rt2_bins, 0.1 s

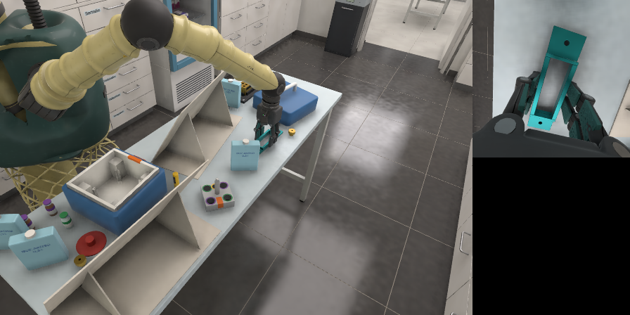R 814 -296 850, 1 1 -100, -67 75 0, 49. Base. Camera 480 -1199 1589, 18 73 -67, 98 -20 4

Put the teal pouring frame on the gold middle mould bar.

0 128 131 139 128 128 128 165 128 128 128
